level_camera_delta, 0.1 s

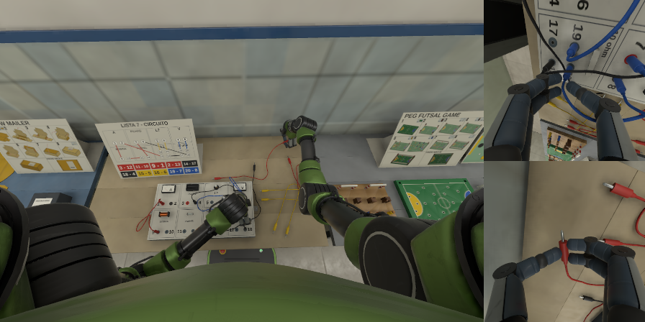R 241 856 570, 0 100 0, 40 0 -92, 6, tips 0 -12 129, 12 11 130, -12 11 130. L 18 813 160, 23 95 -23, -7 25 97, 6, tips 0 11 144, 12 -12 145, -12 -11 145. Base. Head 0 62. Camera 905, 0 88 47, 100 0 0

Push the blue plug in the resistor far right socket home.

R500500500500500500494t500505497i500496498m500496498 L500505500503500499497t500500501i500501501m500503501 B500500500
